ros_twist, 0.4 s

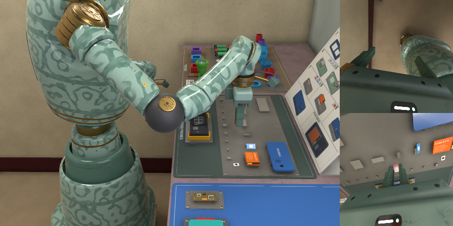R 504 -217 852, 0 -1 -100, -1 -100 1, 15. L 169 309 570, -1 -1 -100, 1 -100 1, 110. Base. Camera 366 -1147 1433, -6 86 -51, 100 5 -4

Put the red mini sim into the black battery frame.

right_twist: {linear: {x: -0.188, y: 0.103, z: 0.023}, angular: {x: 0.00, y: 0.00, z: 0.00}}
right_gripper: {position: 0.013}
left_twist: {linear: {x: 0.000, y: 0.000, z: 0.000}, angular: {x: 0.00, y: 0.00, z: 0.00}}
left_gripper: {position: 0.110}
cmd_vel: {linear: {x: 0.000, y: 0.000}, angular: {z: 0.000}}
